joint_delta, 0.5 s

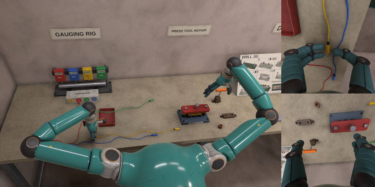R joints 7 119 50 89 116 -106 -65, 445 -425 1065, 9 1 -100, 3 100 2, 126, tips 0 -75 146, 12 74 147, -12 74 147. L joints 111 109 -73 136 107 -85 53, 363 320 878, 0 0 -100, -100 -1 0, 20, tips 0 19 130, 12 -18 131, -12 -18 131. Torso joints 345. Base. Camera -365 215 1923, 70 -15 -70, -16 -99 5

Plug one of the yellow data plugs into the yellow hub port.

L465492481510457540509501t500500500i500499499m500500500 B500500500
